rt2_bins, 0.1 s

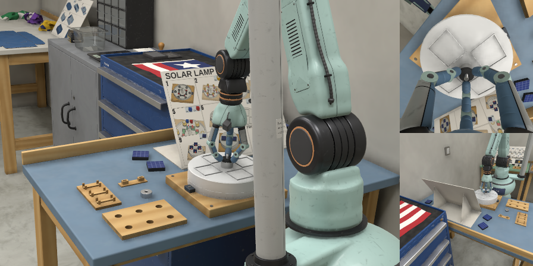R 339 -77 105, -1 0 -100, 97 24 0, 26, tips 0 -20 146, 18 11 146, -18 10 146. Base. Camera -664 842 655, 73 -60 -34, -62 -78 4

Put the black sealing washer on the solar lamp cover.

0 128 128 128 128 128 128 214 128 126 129 129 130 129 126 129 129 128 128 128
